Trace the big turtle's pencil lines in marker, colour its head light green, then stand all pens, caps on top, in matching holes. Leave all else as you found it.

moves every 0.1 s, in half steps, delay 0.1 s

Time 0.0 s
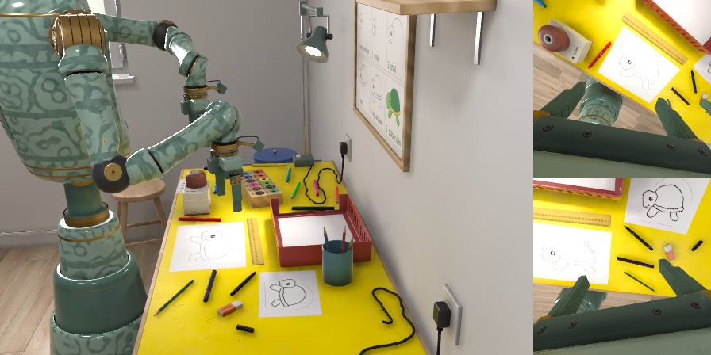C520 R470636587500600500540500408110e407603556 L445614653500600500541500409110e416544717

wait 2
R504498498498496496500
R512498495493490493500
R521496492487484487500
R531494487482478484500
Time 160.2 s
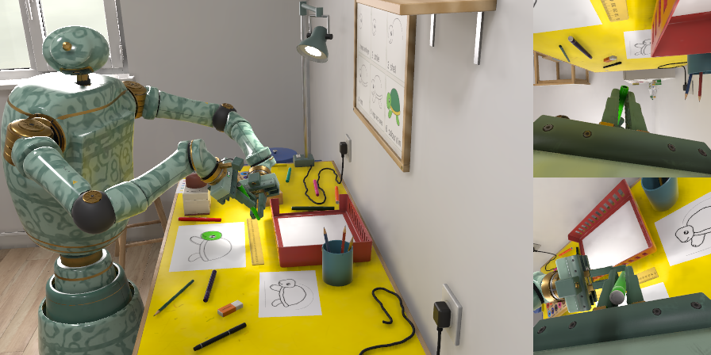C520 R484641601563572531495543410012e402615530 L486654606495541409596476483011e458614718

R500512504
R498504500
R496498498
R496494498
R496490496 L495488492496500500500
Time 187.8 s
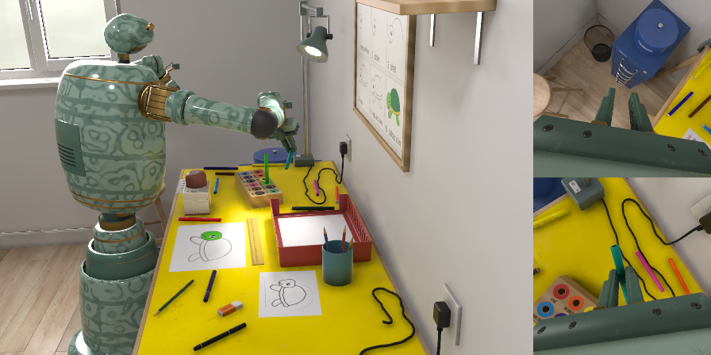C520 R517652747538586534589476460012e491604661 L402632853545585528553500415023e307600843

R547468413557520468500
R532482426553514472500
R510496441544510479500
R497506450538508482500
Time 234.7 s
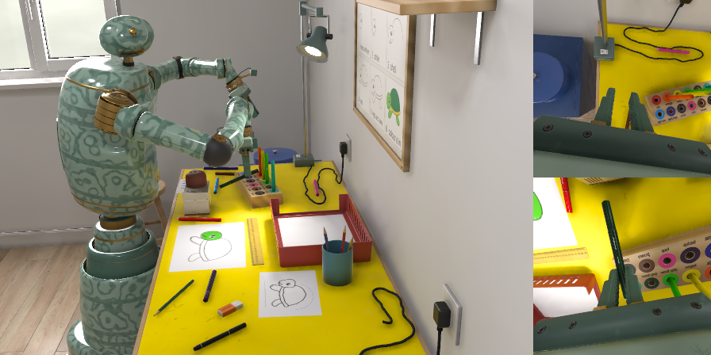C520 R476661704508599485477516596011e457619642 L482632794553585493487500401023e402591848

R472540505488416519500e493520513
R474538503488418519500e493522511
R474536501490418519500e493518511
R474534499490420521500e495514509
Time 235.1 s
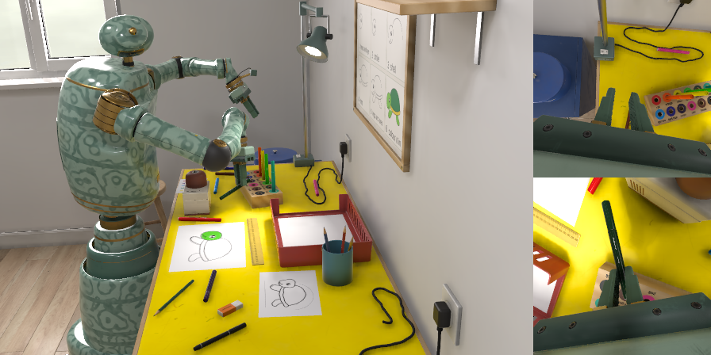C520 R470670705505598480423517562011e455624645 L482632794553585493487500401023e402591848

R478532498490424521500e495512511
R482538498492436519500
R486542498494452515500
R490536497497472508500
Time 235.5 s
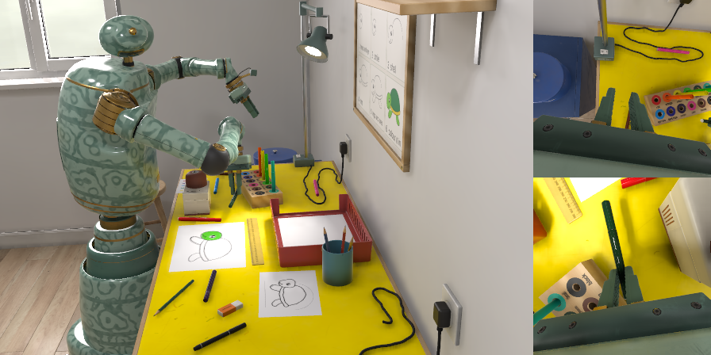C520 R465678705503597474401505510011e454628647 L482632794553585493487500401023e402591848

R494526499498488504500
R498518498500494502500
R498514500500496500500
R498508500
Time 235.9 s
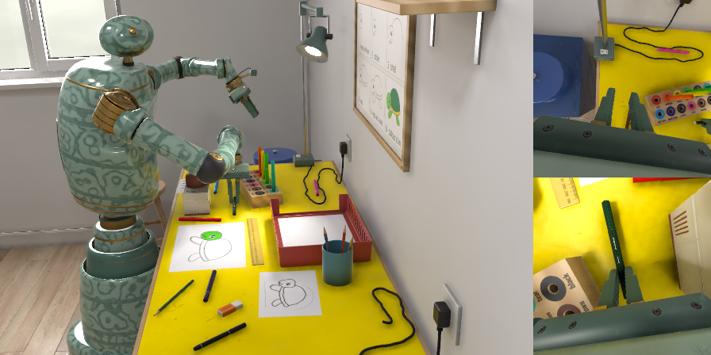C520 R464685704502596473400501495011e450634648 L482632794553585493487500401023e402591848

hold
hold
hold
R500498500500500500516
hold
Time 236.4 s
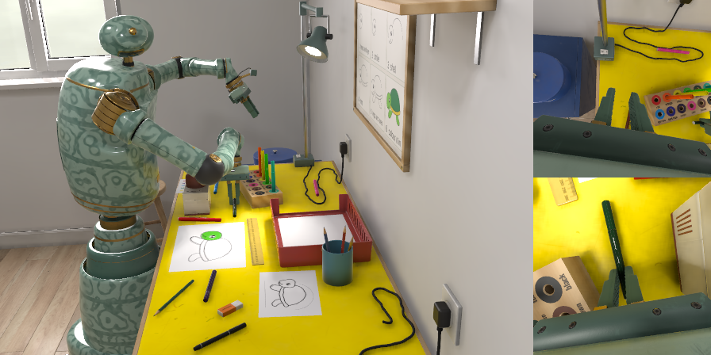C520 R464686705502596473400501494011e450635648 L482632794553585493487500401023e402591848

hold
hold
R498484502502504498500
R499458506502512496500
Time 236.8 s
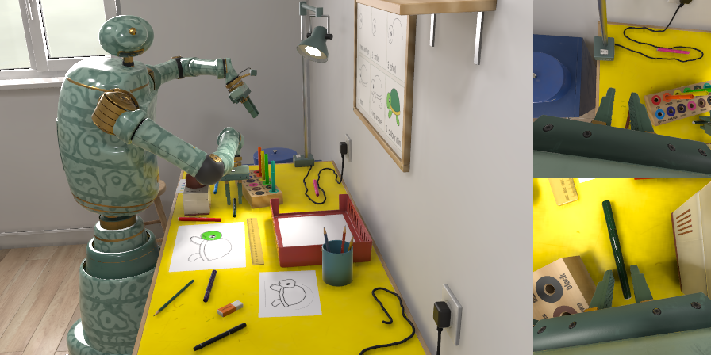C520 R464686705502596473400501495027e450635648 L482632794553585493487500401023e402591848

R500446504505532493500
R500454500511560487500
R499470494514576484500
R499488490514580484500e498492466
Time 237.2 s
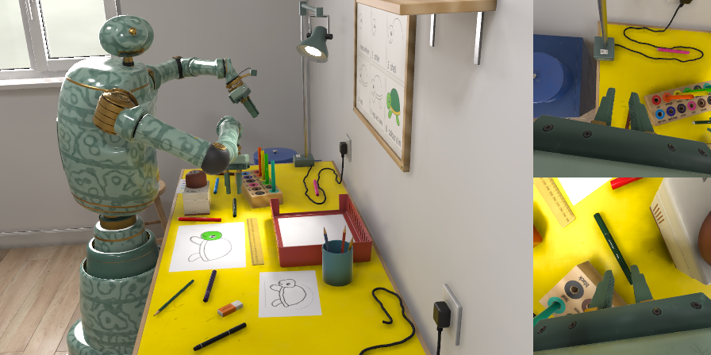C520 R464676705502598478404508528027e455626646 L482632794553585493487500401023e402591848

R501496490515582486500
R499498490515584488500
R501498488515584490500
R501498488515584494500
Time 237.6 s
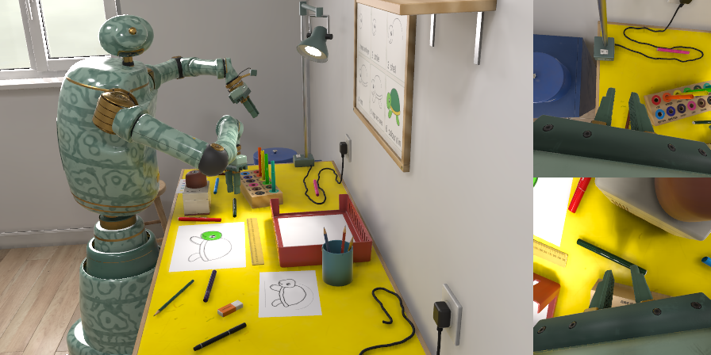C520 R464675703502599489441510580027e454624638 L482632794553585493487500401023e402591848

R499498488514584497500e490502465
R499498488514584499500e488504467
R499498490514584500500e486502465
R501498490514584502500e486500465
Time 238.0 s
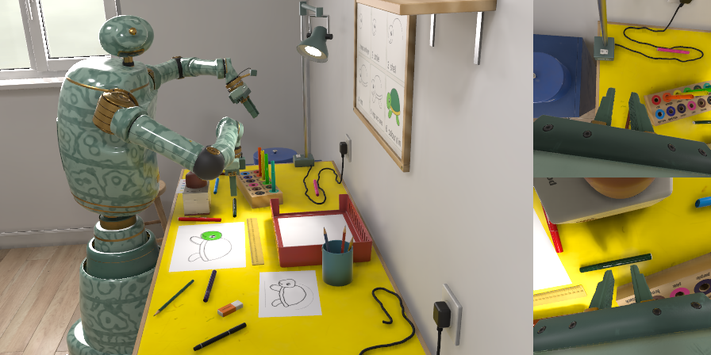C520 R464675700501600500501500600027e452624630 L482632794553585493487500401023e402591848

R499498488513584505500e486502467
R501498488513584507500
R501498490513584509500
R499498490513584513500
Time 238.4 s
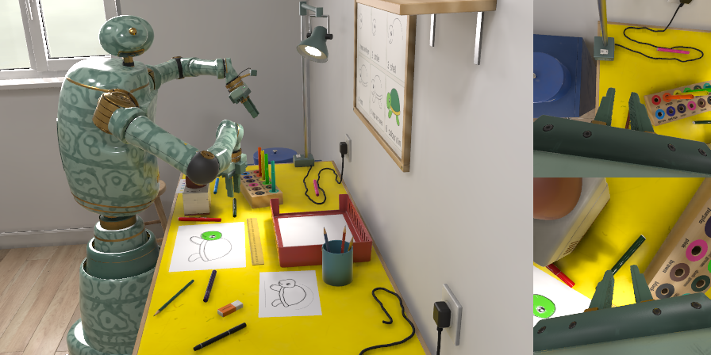C520 R464674698500599511561491579027e449624622 L482632794553585493487500401023e402591848

R499498490514582515500
R501496488514582515500
R499496488512582519500
R499498488512582521500
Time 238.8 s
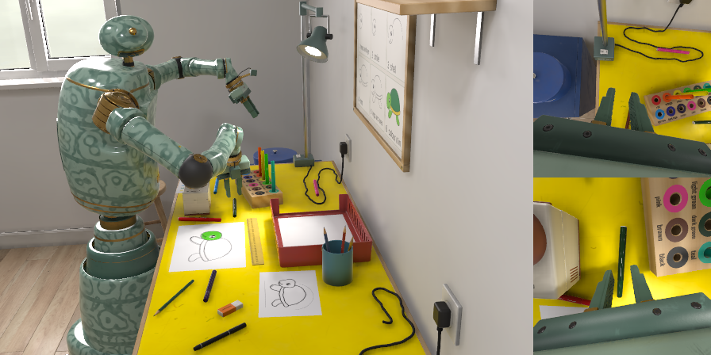C520 R464674696500598522597494525027e445624615 L482632794553585493487500401023e402591848

R501498490512580523500
R501496490513580525500
R499496490513580527500
R499496488513580529500
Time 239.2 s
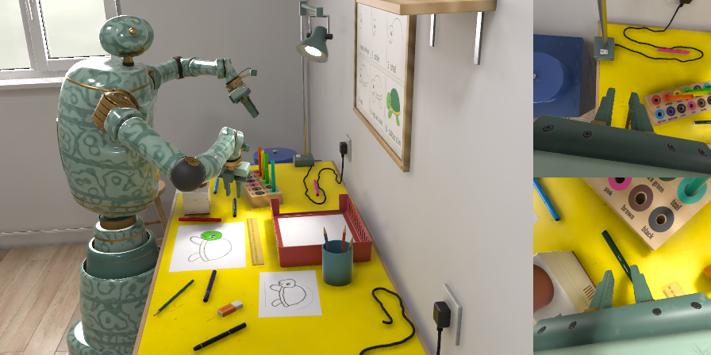C520 R465673693499595532593513465027e440624609 L482632794553585493487500401023e402591848

R499496488511576531500e473504475
R499498488512578535500
R501496490512576537500
R501496490512576537500
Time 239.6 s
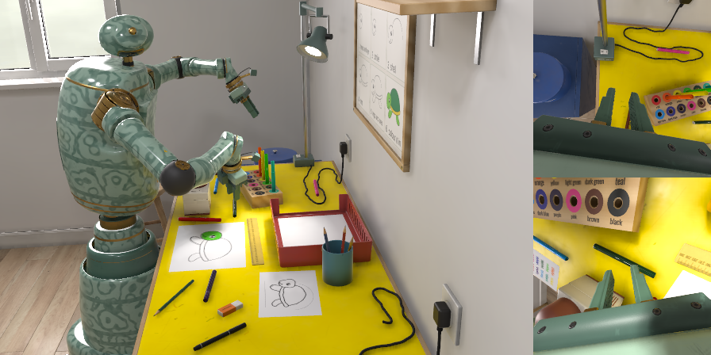C520 R464673691498591542551537422027e435624603 L482632794553585493487500401023e402591848

R501496488512574539500
R499496488513574543500
R499496488511572543500
R501496488511570545500
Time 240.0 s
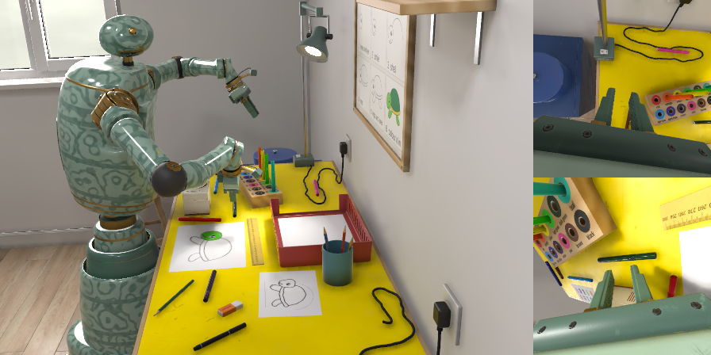C520 R465672688498585552488551415027e430623598 L482632794553585493487500401023e402591848

R501496490511568547500
R501496490511568549500
R499496488512568551500
R499496488512566553500
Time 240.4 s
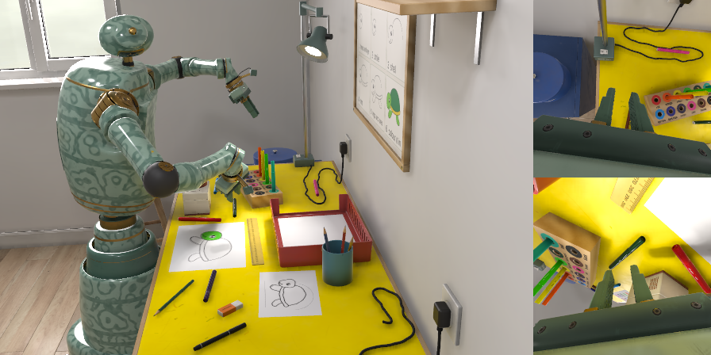C520 R465671686497579561431543441027e426621594 L482632794553585493487500401023e402591848

R499496490510562553500
R499500494510558551500
R498508504509546543500
R498520518505530530500
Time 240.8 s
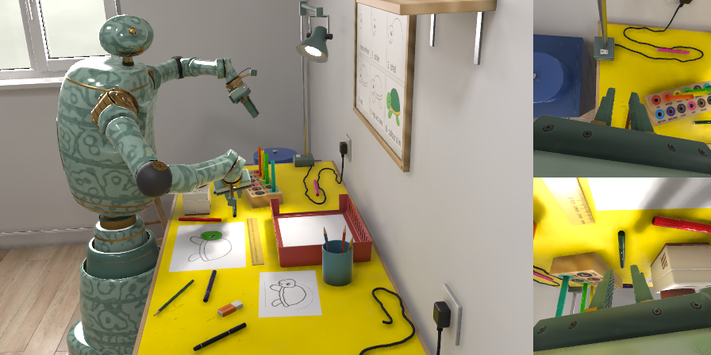C520 R465671684497573569402511484027e422620591 L482632794553585493487500401023e402591848

R498522520504516516500
R499512510
R498502502500502500500
hold
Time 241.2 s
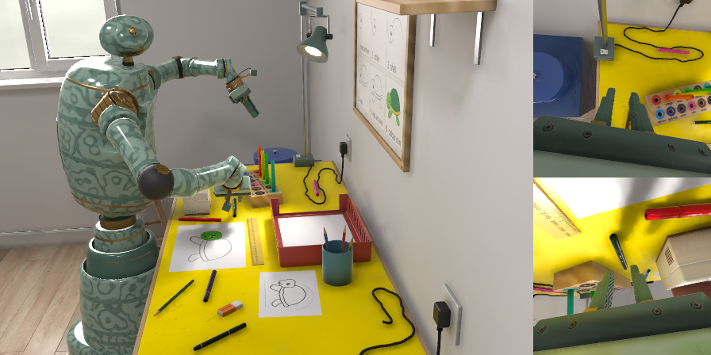C520 R465675687497571571400501494027e423622592 L482632794553585493487500401023e402591848

hold
R498518518
R498536534
R498540540
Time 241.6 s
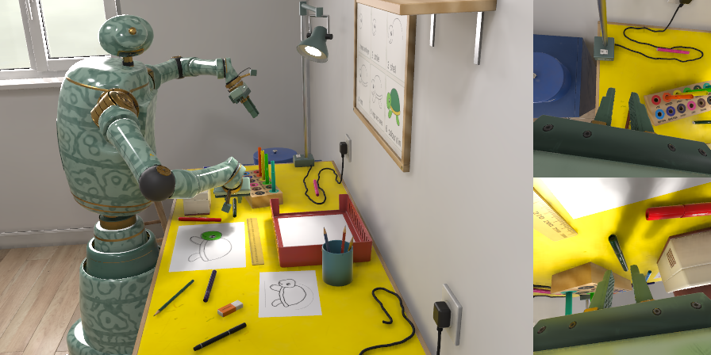C520 R465678690497571571400501495027e423624593 L482632794553585493487500401023e402591848

R498536538
R497528528
R498516516
R499506508
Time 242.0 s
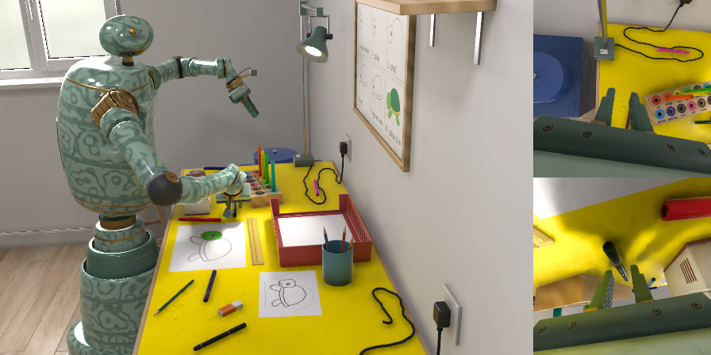C520 R464685697497571571400501495027e426630599 L482632794553585493487500401023e402591848

hold
hold
hold
R500500498500500500473
hold
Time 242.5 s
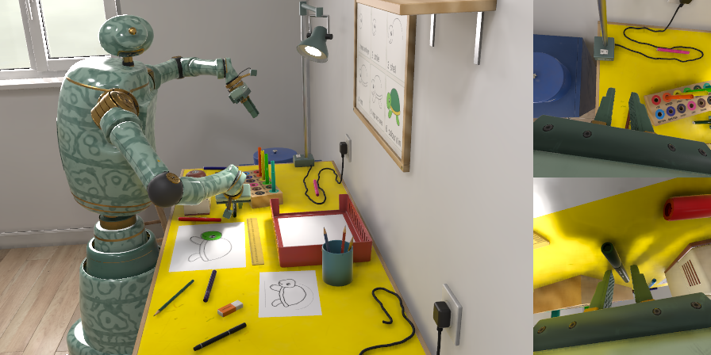C520 R464685698497571571400501495027e426631600 L482632794553585493487500401023e402591848

hold
hold
R499486494500498498500
R500462482
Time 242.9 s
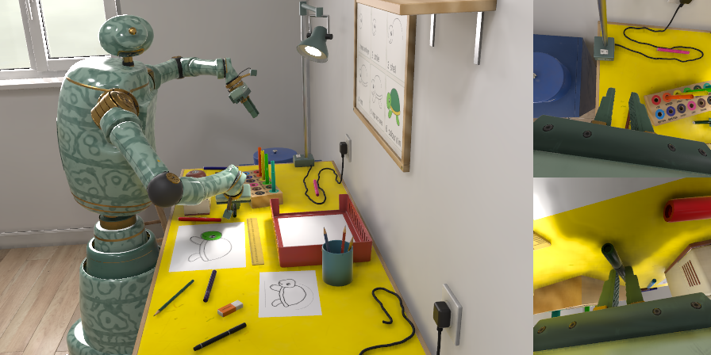C520 R464685697497571570400501494011e426631600 L482632794553585493487500401023e402591848

R506436479496492484500
R513418489488476461500
R517418506480466444500
R516434520477460438500
